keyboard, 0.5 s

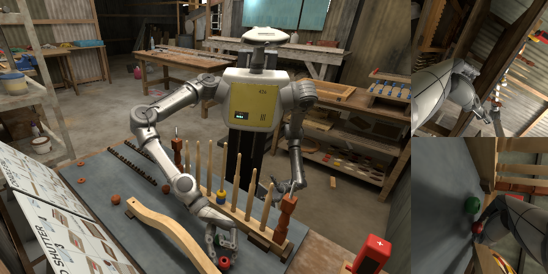R 64 603 369, 5 56 -83, 100 0 6, 15, tips 15 28 134, 16 71 135, 7 47 75, -11 44 66. L 340 760 843, -61 -77 -20, 38 -50 78, 104, tips 9 10 133, 25 -112 135, 6 -113 135, -11 -113 131. Base. Camera 1395, 1 49 87, 100 -2 0

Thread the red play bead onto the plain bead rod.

R> a1 r78 w1 e3 x15 thumb -1 0 1 middle 0 0 -6 ring 0 1 -5
